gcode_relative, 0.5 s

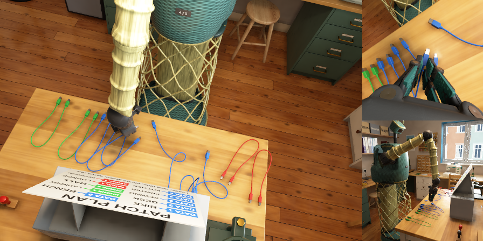R 571 -119 80, -26 2 -97, 71 69 -18, 11. Base. Camera 1090 76 1146, -50 1 -86, -19 98 12

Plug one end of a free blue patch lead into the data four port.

G91 G1 X-5.9 Y25.9 Z43.6 A-12.1 B13.0 C-30.9 S5.7
